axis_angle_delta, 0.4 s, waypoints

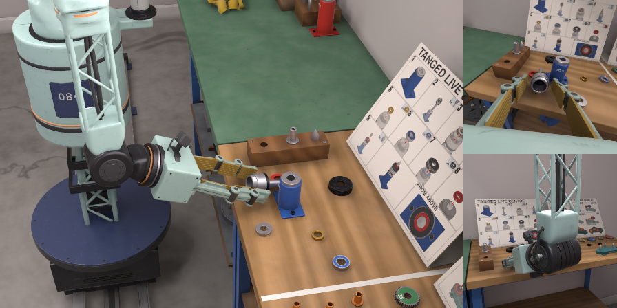R 626 394 34, -12 88 -45, 99 13 0, 70. Camera 1600 154 940, -76 15 -63, 19 98 0

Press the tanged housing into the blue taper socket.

position: -0.1 0.9 -0.5; rotation: -0.31 -0.50 -0.81 0.5
